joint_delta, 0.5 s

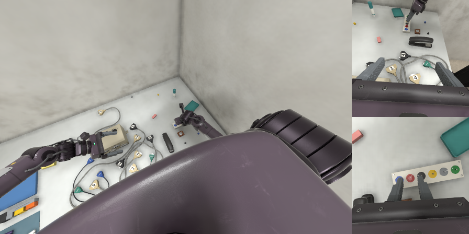R joints -12 18 -9 93 -11 -53 -147, 465 -256 76, 43 -4 -90, -10 -99 -1, 30. L joints 62 61 -99 91 -29 34 -146, 443 151 222, 0 -82 -58, -100 -1 2, 110. Torso joints 946. Base. Camera 115 -31 840, 44 -24 -86, -47 -88 0

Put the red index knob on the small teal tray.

R528494497455478499498500 L500501500501500500500500 B500500500
